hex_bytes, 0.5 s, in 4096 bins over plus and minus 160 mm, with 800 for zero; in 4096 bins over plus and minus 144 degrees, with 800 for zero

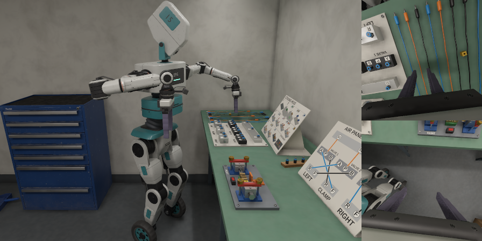R -66 394 1116, 0 100 0, -12 0 -99, 100. L 446 523 1962, 5 99 -10, 12 9 99, 34. Base. Camera 602, 0 29 96, 100 2 0

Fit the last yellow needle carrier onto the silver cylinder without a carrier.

80080080080080080037B8D7E2B7CB7C881E785BBB800800800
